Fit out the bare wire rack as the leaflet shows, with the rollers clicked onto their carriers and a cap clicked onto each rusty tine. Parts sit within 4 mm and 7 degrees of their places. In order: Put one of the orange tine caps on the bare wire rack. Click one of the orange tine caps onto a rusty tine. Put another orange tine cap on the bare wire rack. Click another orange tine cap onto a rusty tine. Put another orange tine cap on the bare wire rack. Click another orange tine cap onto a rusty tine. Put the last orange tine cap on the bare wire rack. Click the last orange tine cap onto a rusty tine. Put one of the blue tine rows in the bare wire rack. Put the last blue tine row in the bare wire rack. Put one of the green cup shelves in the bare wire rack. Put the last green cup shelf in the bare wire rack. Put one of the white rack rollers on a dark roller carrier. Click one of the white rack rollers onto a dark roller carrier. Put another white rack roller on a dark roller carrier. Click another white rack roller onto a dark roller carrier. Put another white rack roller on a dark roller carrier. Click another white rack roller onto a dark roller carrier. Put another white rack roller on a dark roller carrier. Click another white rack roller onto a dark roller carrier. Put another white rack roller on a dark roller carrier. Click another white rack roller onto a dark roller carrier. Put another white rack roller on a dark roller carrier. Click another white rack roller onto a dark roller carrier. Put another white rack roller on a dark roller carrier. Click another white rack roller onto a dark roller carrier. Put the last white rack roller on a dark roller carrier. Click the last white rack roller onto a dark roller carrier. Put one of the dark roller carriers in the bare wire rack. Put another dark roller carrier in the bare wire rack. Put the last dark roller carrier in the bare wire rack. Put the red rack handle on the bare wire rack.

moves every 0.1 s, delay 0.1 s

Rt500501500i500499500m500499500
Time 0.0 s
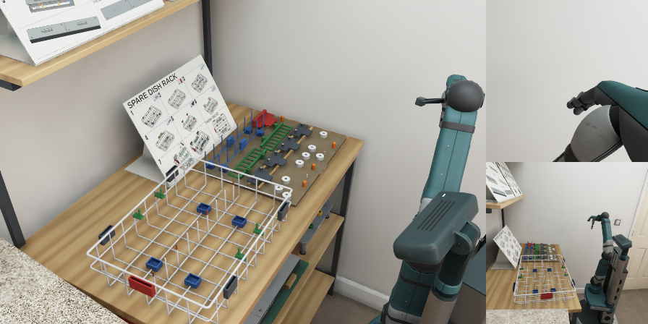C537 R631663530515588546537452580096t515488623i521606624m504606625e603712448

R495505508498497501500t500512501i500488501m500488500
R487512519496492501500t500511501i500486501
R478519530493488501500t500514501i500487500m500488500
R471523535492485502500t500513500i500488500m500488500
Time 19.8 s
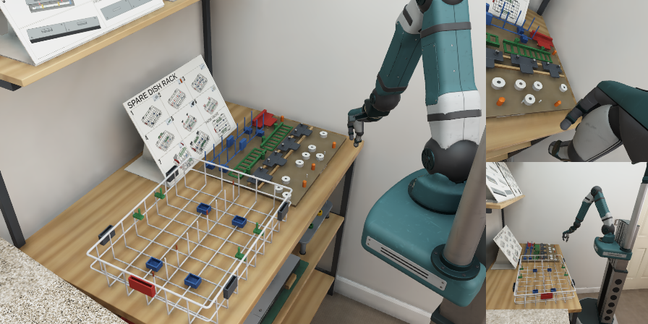C537 R584715570500600500481500598010t515529625i515565626m506544575e601583506

B532501532
R496501502 B542502543
B542502542
B531501529
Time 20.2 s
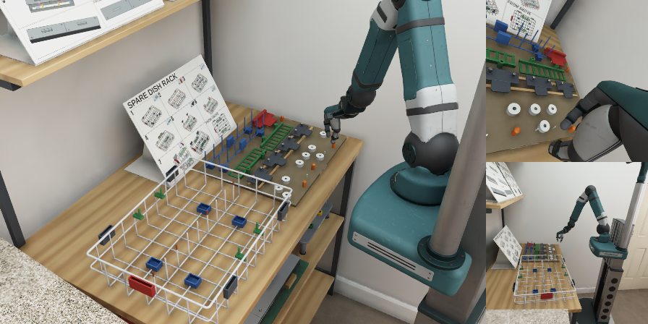C537 R563716576500600500472500596010t515529625i515565626m506544575e588583512

B514500513
R504499499
R503499499
hold
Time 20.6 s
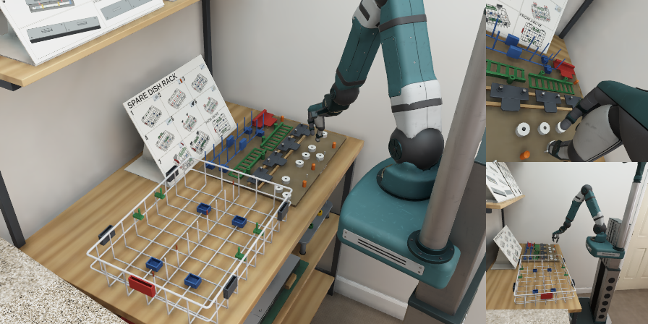C537 R555715577500600500468500595010t515529625i515565626m506544575e580583516

hold
hold
hold
R499505499
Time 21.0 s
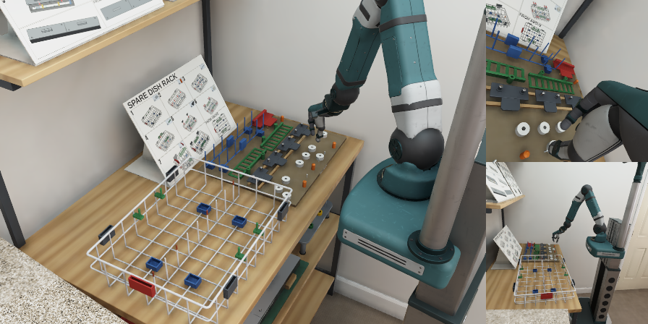C537 R556715577500600500469500595010t515529625i515565626m506544575e580583516

R497509498500499500500
R497507498
hold
hold
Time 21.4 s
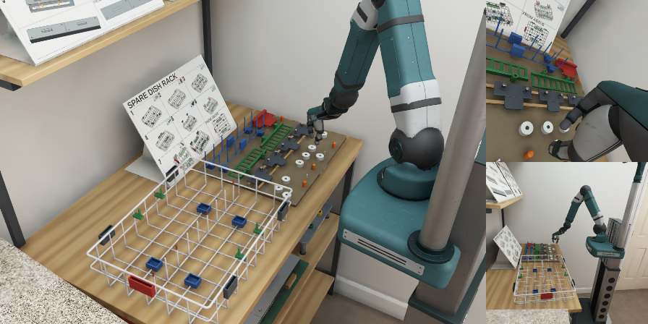C537 R555718577500600500468500595010t515529625i515565626m506544575e579584518

hold
R502512501500501500500
R504525501
R506533501500502500500
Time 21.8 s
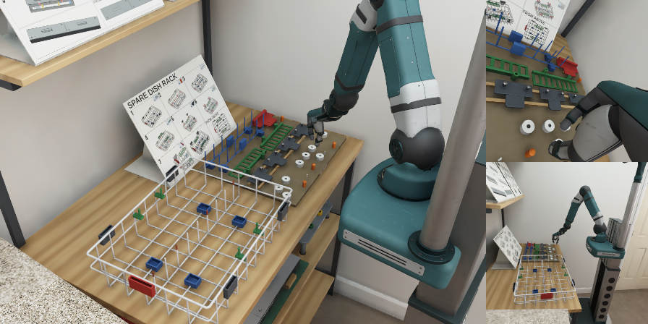C537 R555721577500600500468500595010t515529625i515565626m506544575e578585519

R506534501
R506531500500501500500
R505525500500501500500
R503515500
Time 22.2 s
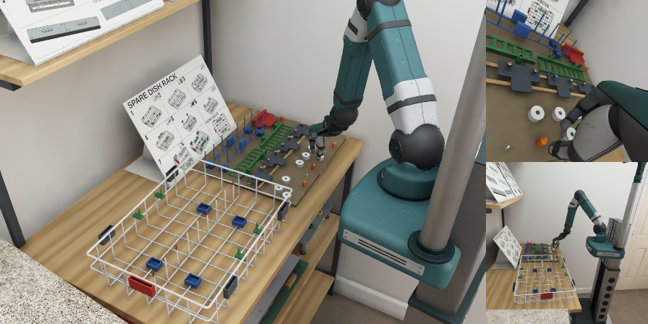C537 R557734577500600500470500595010t515529625i515565626m506544575e576594531

hold
hold
hold
R497507499500499500500
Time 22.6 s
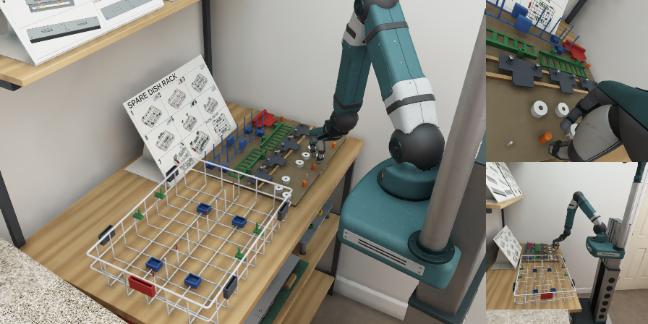C537 R558737577500600500471500596010t515529625i515565626m506544575e575598534

R494513498500498500500
R494517498
R497517499
R499511500
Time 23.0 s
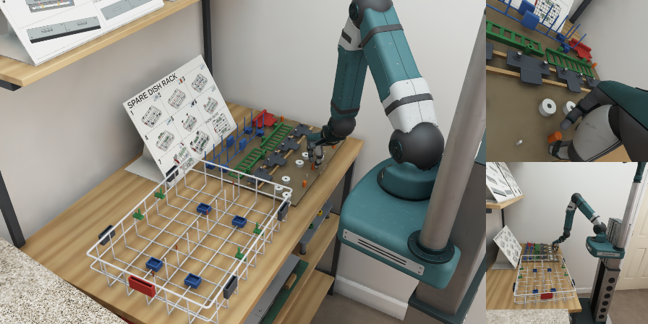C537 R556741576500600500469500595010t515529625i515565626m506544575e573601536

hold
hold
hold
Rt500506500i500494500
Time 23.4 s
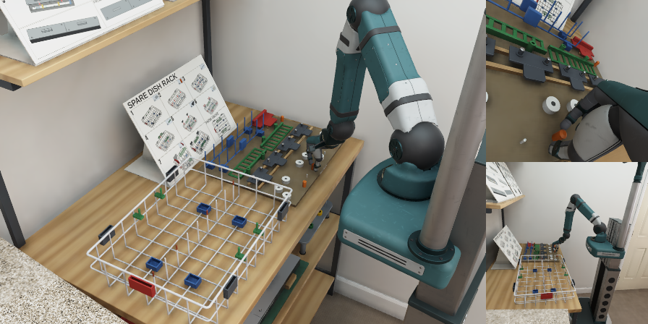C537 R556744576500600500469500595010t515529625i515565626m506544575e572604538

hold
Rt500506500i500494500
Rt500506500i501494500
Rt500506500i500498500
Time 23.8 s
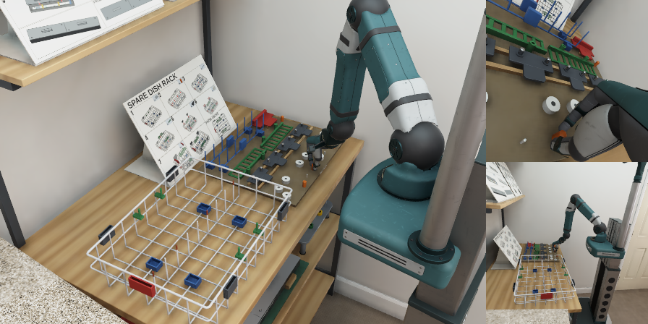C537 R556744576500600500469500595002t515534625i516559626m506544575e572604538

Rt500503499i501496499
Rt500506497i501492497m500500498
Rt501507496i502490496m500500497
Rt501508497m500500497
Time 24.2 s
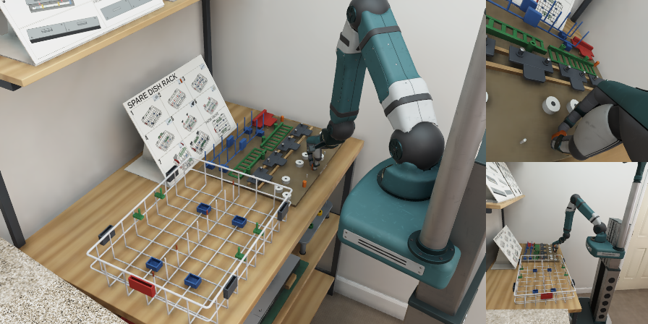C537 R556744576500600500469500595000t515536624i516558626m506544573e572604538

R500500499t501509497i502491497m500500497
Rt501509498i501491498m500500497
Rm500500497
hold
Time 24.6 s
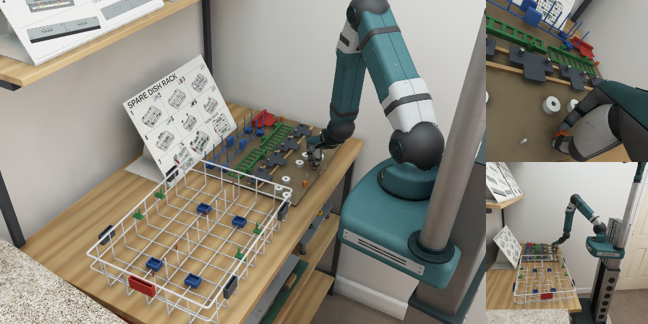C537 R556744576500600500469500595000t515536624i516558626m506544570e572604538

R499494500m500500497
R498482499
R489475497500497500500
R473475493500492500500m500500497
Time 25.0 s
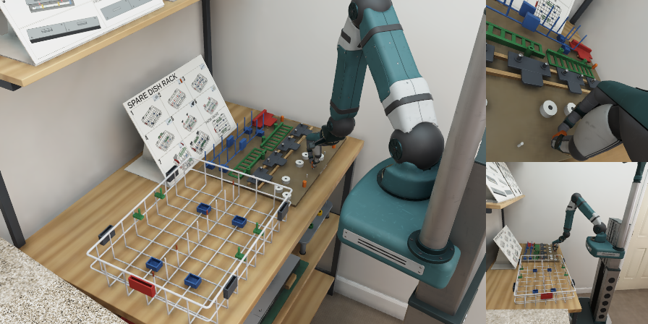C537 R555741576500600500469500595000t515536624i516558626m506544567e573601536

R459479489500489500500
R452482485500487500500
R450483481500487500500m500501498
R450482478499487500500
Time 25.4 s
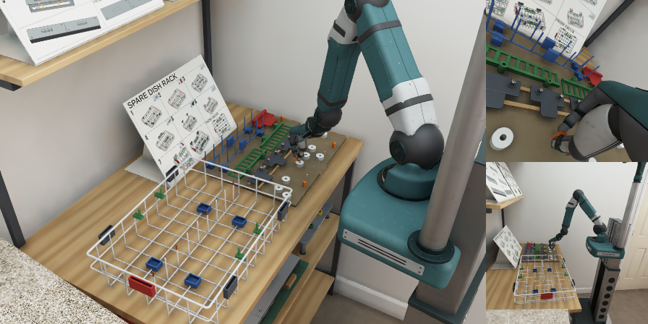C537 R539731571500600500454500589000t515536624i516557626m507544564e568594527

R450482476499487500500
R451483474500487500500
R452483471500487501500
R453484468500487501500
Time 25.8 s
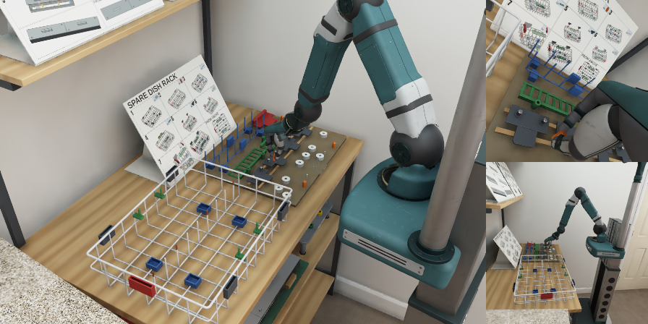C537 R520724562501600500438500578000t515536624i516557626m507545563e561590517

R455486466500487500500
R456488463500487500500
R457492461500487500500
R459496460500487501500
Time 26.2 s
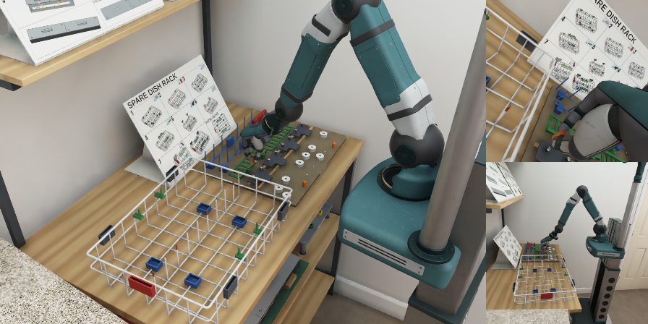C537 R503718549500600500424500565000t515536624i516557626m507545563e557587508

R467504465500489500500
R478515475499493500500
R488517486
R495510493500499501500
